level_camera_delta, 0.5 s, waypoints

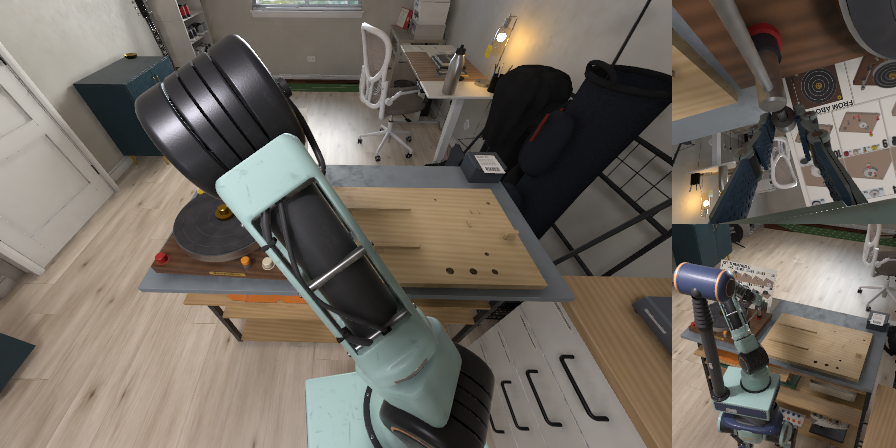R -121 512 660, 4 71 71, -100 0 6, 27. Base. Camera 641, 0 74 67, 100 0 0

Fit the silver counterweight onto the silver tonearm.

R499500486500500500489 B500500500
